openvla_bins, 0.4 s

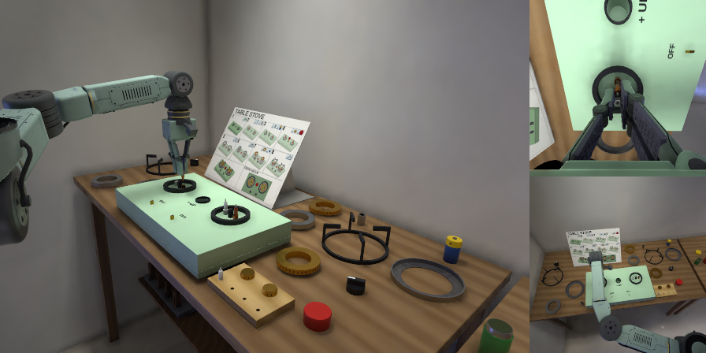R -250 -26 1059, -3 95 31, -76 18 -62, 8. Base. Camera 445, 3 -95 -31

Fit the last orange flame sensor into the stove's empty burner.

128 136 130 128 128 128 12 128 128 128
